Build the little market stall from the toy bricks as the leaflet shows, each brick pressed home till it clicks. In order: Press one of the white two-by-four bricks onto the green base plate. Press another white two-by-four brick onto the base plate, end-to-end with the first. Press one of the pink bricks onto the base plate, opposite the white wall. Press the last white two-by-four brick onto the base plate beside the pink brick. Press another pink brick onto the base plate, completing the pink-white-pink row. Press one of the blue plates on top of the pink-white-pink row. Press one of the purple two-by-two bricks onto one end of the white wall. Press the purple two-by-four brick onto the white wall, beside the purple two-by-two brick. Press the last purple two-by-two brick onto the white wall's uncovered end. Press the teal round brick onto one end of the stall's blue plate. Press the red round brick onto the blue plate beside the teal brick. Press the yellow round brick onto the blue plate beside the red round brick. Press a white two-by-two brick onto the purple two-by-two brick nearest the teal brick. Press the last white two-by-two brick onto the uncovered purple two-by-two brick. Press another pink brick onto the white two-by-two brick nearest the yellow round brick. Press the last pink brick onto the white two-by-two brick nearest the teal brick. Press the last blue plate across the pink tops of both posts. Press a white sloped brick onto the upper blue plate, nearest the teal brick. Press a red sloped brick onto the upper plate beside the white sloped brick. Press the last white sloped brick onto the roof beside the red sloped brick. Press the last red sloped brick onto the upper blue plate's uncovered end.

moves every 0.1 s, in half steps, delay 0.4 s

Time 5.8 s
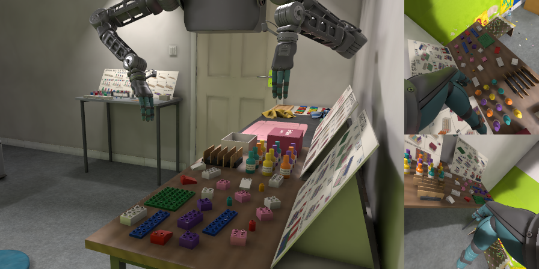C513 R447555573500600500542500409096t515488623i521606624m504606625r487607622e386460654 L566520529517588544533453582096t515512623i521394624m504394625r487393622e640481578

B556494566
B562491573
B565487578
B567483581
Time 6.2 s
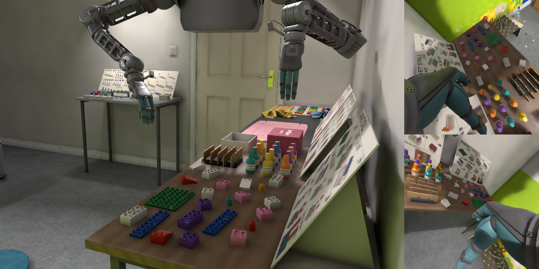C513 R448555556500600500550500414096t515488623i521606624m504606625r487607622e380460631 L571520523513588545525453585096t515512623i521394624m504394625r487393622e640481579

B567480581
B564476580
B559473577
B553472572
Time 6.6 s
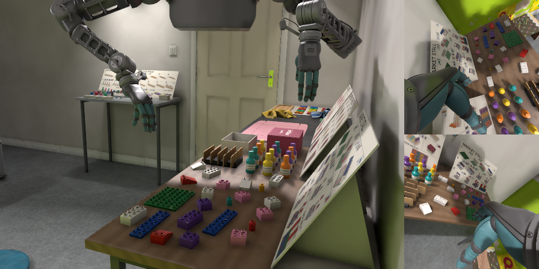C513 R453555519500600499567500426096t515488623i521606624m504606625r487607622e371460579 L579520513503588546507453588096t515512623i521394624m504394625r487393622e636481582

B546473564
B538475555
B529479544
B521484533
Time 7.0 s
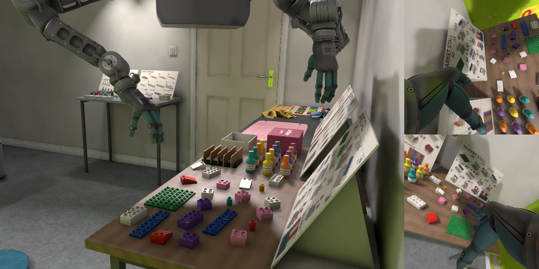C513 R460555482500600499582500443096t515488623i521606624m504606625r487607622e367460522 L585520504493588546487453587096t515512623i521394624m504394625r487393622e624481585

B512490520
B505496508
hold
hold
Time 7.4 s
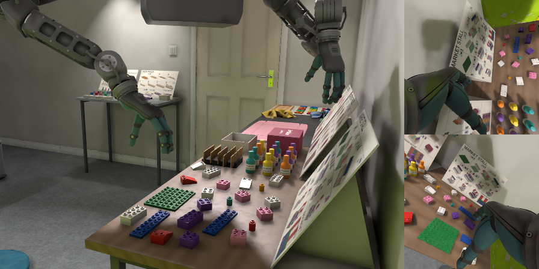C513 R467555459500600499590500457096t515488623i521606624m504606625r487607622e369460483 L587520501485588544473453584096t515512623i521394624m504394625r487393622e612481587

hold
hold
hold
hold
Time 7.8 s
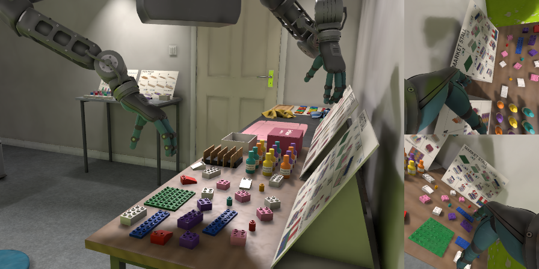C513 R469555454500600500592500460096t515488623i521606624m504606625r487607622e370460474 L587520501484588544470453583096t515512623i521394624m504394625r487393622e610481587

hold
hold
Rr500498500
Ri501500500m501500500r500475500
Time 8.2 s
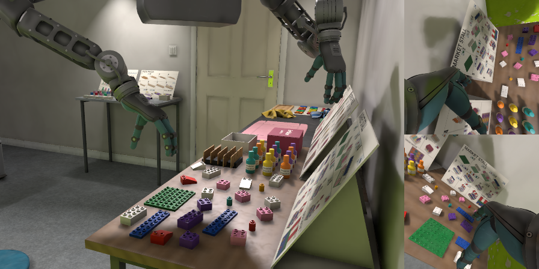C513 R469555454500600499592500460096t515488623i521606624m504606625r487607622e370460475 L587520501484588544470453583096t515512623i521394624m504394625r487393622e610481587

Ri502500500m502500500r501445484
Ri502500500r502441459
Rr502463446
Rr501490465
Rr501499485
Rr501500496
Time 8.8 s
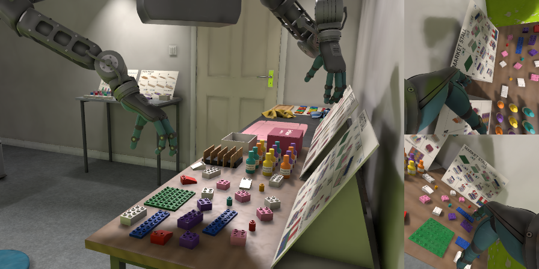C513 R469555454500600499592500460096t515488623i522605624m505606625r488563614e370460475 L587520501484588544470453583096t515512623i521394624m504394625r487393622e610481587

R499498498t500506501i501491501m500493500
R497494492t500512501i500485501m500488500
R489492483500502500500t500512501i500486500m500488500
R477494465500506500500t500513500i500489500m500488500
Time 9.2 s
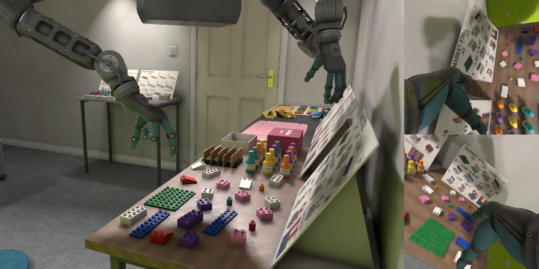C513 R469555454500600499592500460096t515488623i523606624m506606625r490541568e370460475 L587520501484588544470453583096t515512623i521394624m504394625r487393622e610481587

R466500448500508500500t500512500i500495500m500488500
R461518434502508499500t500506500i500494500m500495500
R459542435502508499500t500505500m500495500
R473574455t500505500m500498500r500500499
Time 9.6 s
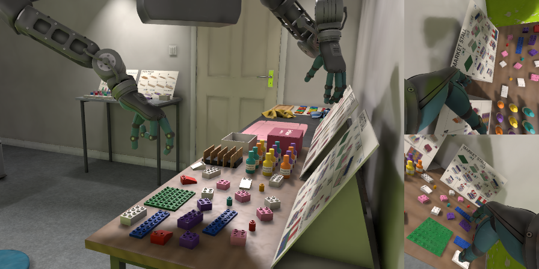C513 R468554452500600500591500459077t515500624i523590625m506594625r490541567e370459474 L587520501484588544470453583096t515512623i521394624m504394625r487393622e610481587

R489596483t501515499i500494500m500493499r500500497
R502604499t500504500i500497500m500497500r500500499
R503594500t500496500i500501500m501500500r500500501
R500576500
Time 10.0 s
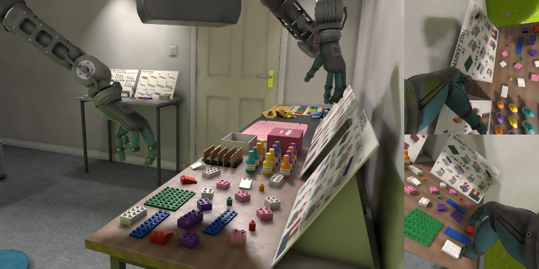C513 R460560439500600500589500454060t515509624i523583625m506585625r490541567e369457474 L587520501484588544470453583096t515512623i521394624m504394625r487393622e610481587

R498556501
R499538498m500501500
R499524498
R502514499
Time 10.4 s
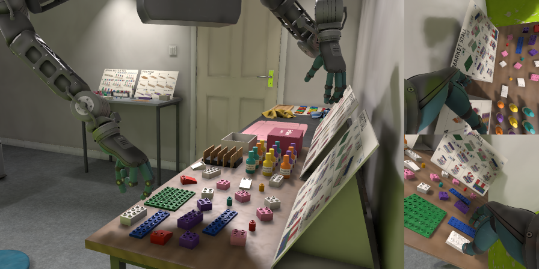C513 R460580439501600500589500454053t515514624i523581625m506582625r490540566e376469473 L587520501484588544470453583096t515512623i521394624m504394625r487393622e610481587

R500508500
hold
hold
hold
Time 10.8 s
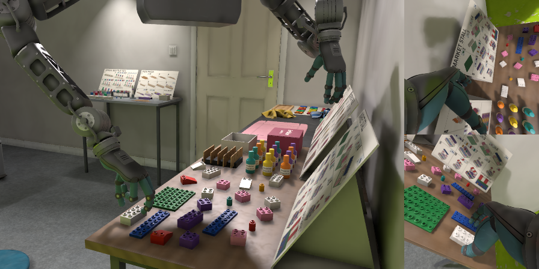C513 R459587439500600500589500454057t515511624i523582625m507583625r490541566e379475473 L587520501484588544470453583096t515512623i521394624m504394625r487393622e610481587

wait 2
R500510500t500506500i500495500m500495500
R501520502
R502526503501500502500i500495500m500495500
R501524502t500504500i500498500m500498500
R499518498t501513498i500494499m500494498r500500497
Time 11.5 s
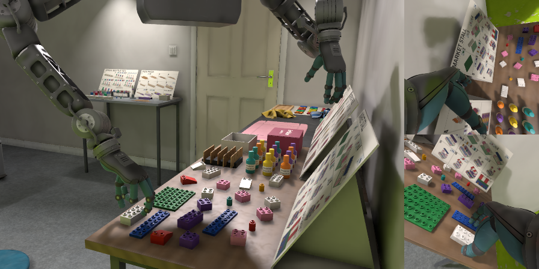C513 R459588439500600500589500454057t515511624i523582625m507583625r490541566e380475473 L587520501484588544470453583096t515512623i521394624m504394625r487393622e610481587

R499514498t500503500i500498500m500498500r500500499
R500510500t499497500i500501500m500500501r500500501
R500508500
Rt499494501
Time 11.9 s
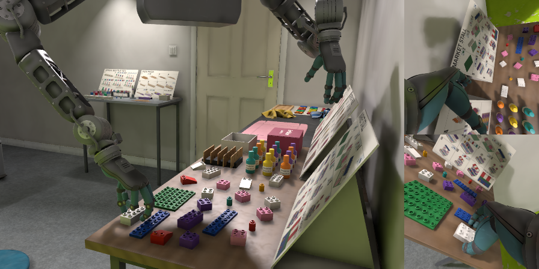C513 R460592439500600501589501454046t515517624i523577625m507578625r490541566e382478473 L587520501484588544470453583096t515512623i521394624m504394625r487393622e610481587

Rt499494501m500502500
R495510504498500501500t498493501m500503500
R495510504
Rt498492501
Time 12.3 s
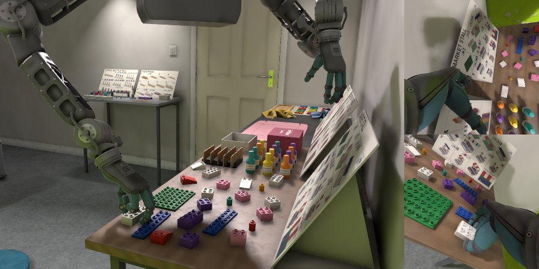C513 R460594439500600501589500454039t516521624i523576625m506574625r490541566e383479473 L587520501484588544470453583096t515512623i521394624m504394625r487393622e610481587

Rt498492501
R492508503t498492501m500499500
R492498506t497491501
R491488507
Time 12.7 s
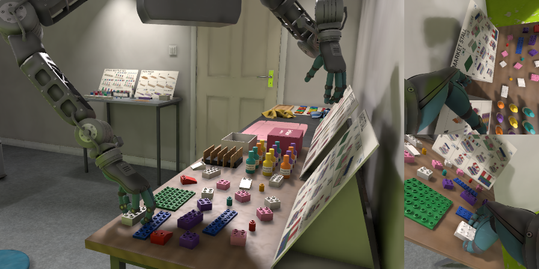C513 R460594438500600500589500454042t516520624i523576625m507577625r490541567e383479474 L587520501484588544470453583096t515512623i521394624m504394625r487393622e610481587

R494486505
Rt501503499
Rt502506499
hold
Rt501506500i500495500m500495500
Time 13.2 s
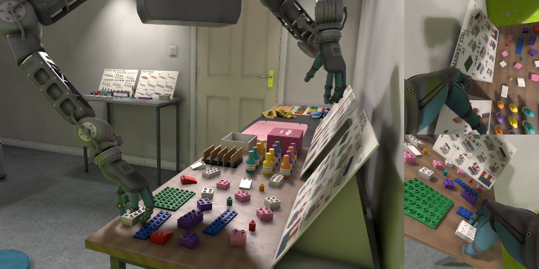C513 R460593439499600500589501454048t514513625i523576625m506576625r490541567e382479474 L587520501484588544470453583096t515512623i521394624m504394625r487393622e610481587

Rt500511500i500489500m500489500
Rt500511500i500489500m500489500
R500498500t500510500i500490500
Rt500504499i500499499m500498499r500500499
